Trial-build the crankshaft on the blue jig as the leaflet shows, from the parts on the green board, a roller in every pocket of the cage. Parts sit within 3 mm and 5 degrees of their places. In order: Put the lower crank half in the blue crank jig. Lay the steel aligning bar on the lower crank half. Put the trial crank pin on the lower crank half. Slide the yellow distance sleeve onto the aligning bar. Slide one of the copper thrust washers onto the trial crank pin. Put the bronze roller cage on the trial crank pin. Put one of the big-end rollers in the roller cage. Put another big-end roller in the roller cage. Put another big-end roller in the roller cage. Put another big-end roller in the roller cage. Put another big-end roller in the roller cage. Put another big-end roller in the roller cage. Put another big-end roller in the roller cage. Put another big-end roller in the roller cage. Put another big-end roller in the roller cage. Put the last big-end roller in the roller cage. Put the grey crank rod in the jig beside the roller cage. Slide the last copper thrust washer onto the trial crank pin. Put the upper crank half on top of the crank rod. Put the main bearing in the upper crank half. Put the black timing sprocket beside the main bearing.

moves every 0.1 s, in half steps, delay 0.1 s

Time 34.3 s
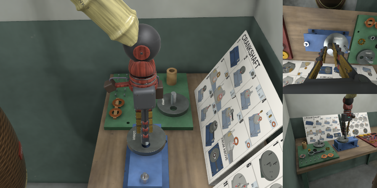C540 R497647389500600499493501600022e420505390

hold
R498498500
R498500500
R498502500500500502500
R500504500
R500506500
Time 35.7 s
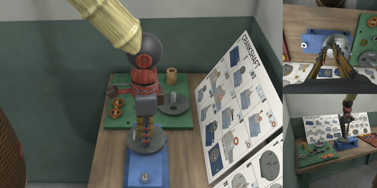C540 R497652388499600500493500600022e423509390

hold
hold
R498496500
hold
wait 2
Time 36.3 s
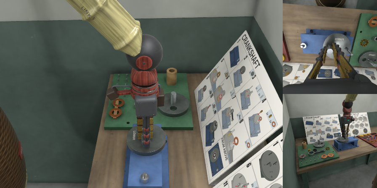C540 R497653388499600500493500600022e424509389

hold
hold
hold
hold
R498496500500500500514
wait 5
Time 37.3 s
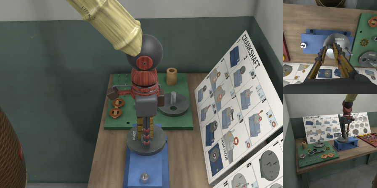C540 R497653388499600500493500600030e424509389

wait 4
R496496502
hold
hold
R496494500
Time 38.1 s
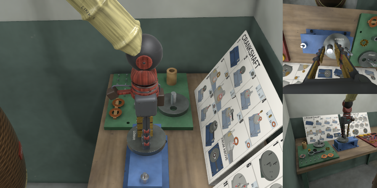C540 R497653389499600500493500600036e424509390

R496482500
R496468500
R498454500
R498446502
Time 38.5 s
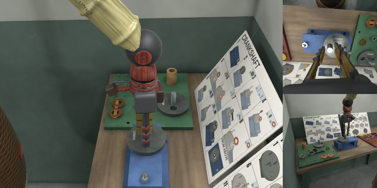C540 R497649389499600500493500600036e422507390

R500442518
R500448538500502500495
R501458572
R505470598
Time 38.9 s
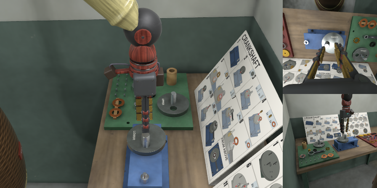C540 R497638394499600500493500600036e417502391

R504482618500502500500
R506492624
R504510622
R504530618502502500500
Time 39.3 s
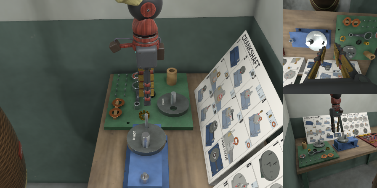C540 R499636418499600499495501600031e417502401

R505544614
R507548614
R507548612502502498500
R507550612
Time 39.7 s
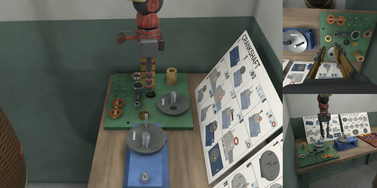C540 R500645442499600499496501600031e422509413

R505552610504502498500
R505554606
R505548594502502498500
R505542580
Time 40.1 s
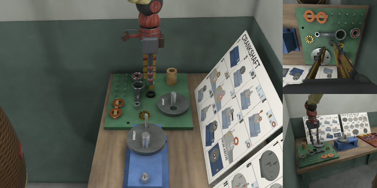C540 R502656465499600499497501600031e427520427

R503530558
R502520538
R502508516
hold
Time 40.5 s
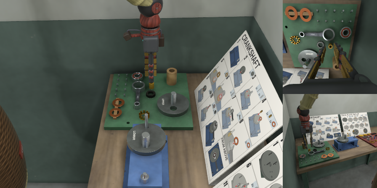C540 R502662477500600499497501600031e430528435

R498498496502502500500
hold
hold
hold
hold
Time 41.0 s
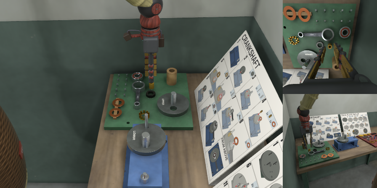C540 R502663477500600500498500600031e430528435

R500496496
hold
R500496496
hold
R498496496
hold
R498504498
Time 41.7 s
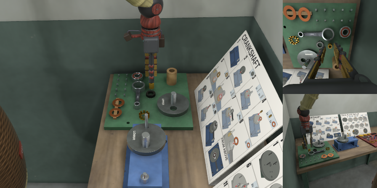C540 R503663476500600500498500600031e430528435

R498520498
R498530498
R498526498
R500516498
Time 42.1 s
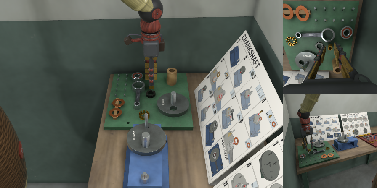C540 R502667476499600500498500600031e432531436

R498510498
hold
R498498498
R498496498502498500478
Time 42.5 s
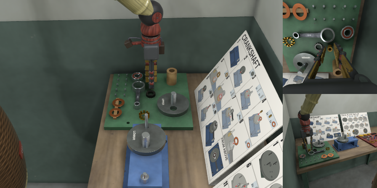C540 R503670476500600500498500600031e432533436

hold
R498496496500500500500
hold
hold
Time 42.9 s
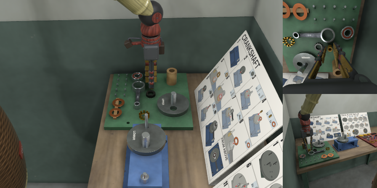C540 R503670476499600500498500600027e432532436

hold
hold
hold
hold
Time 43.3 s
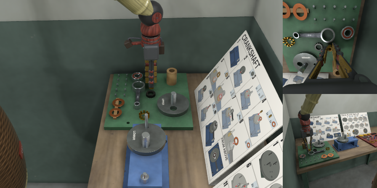C540 R503670476499600500498500600018e432532436

hold
hold
hold
R498484498
R498468496
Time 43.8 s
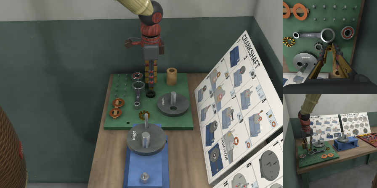C540 R502670476499600500498500600017e432532436

R498456486
R496452470500502500500
R495448444500504500500
R495444420500506500500
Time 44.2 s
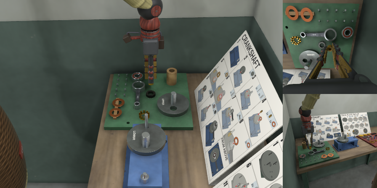C540 R502662473500600500499500600017e430527434

R491440400500508502500
R491438392500508502500
R491438388498508500500
R491442388498508500500
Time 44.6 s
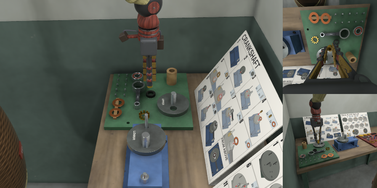C540 R501650453500600501504499600017e426516422

R489444386498508502500
R490446384498510502500
R492450382498510502500
R492456384498508502500
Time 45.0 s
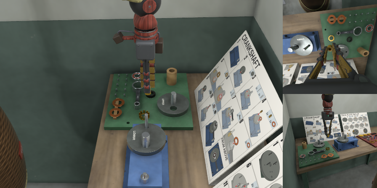C540 R499641433500600501509499600017e419506409

R491468396498506500500
R493482410498506500500
R495498434498506500500
R497508456
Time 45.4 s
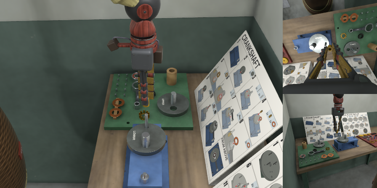C540 R498634409500600501515499599017e415501399

R496506478
hold
hold
hold
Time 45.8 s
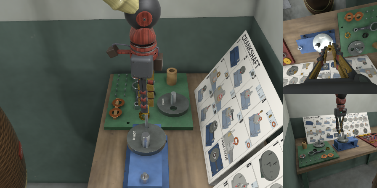C540 R497636405500600500516500599017e415501397

hold
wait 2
R500496502
hold
hold
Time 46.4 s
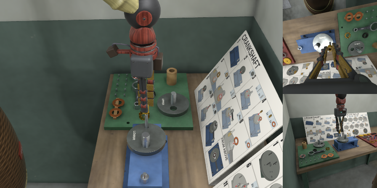C540 R497636405500600500516500599017e415501397

hold
R498500498
R498502498
R498504498
R498506500
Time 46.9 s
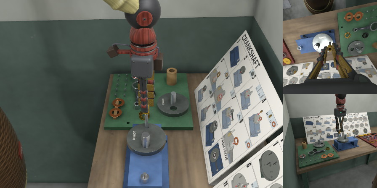C540 R498636406500600500516500599017e416502397

R498508500
R498508500
R498508498
R498508498
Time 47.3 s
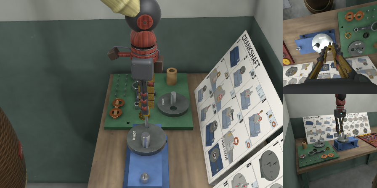C540 R498638406500600500516500599017e417502397

R498508500
R498508500
R498510500
R498508500
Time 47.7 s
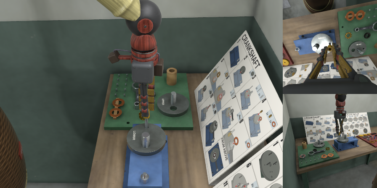C540 R498641406500600500516500599017e418504397

R498508500
R496508498
R496508498
R498508498
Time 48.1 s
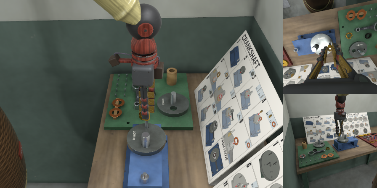C540 R498643406500600500516500599017e419505397

R498508500
R498508500
R498508500
R498508500
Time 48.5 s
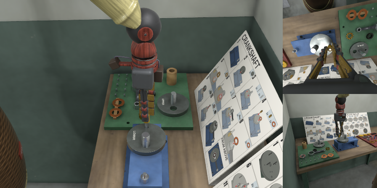C540 R498646406500600500516500599017e420506397

R498508498
R498508498
R498508500
R498508500
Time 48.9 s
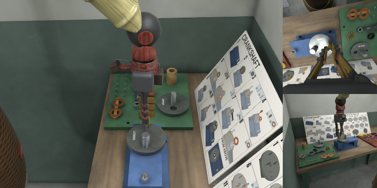C540 R498648406500600500516500599017e421507397

R498508500
R496508498
R496508500
R498508500
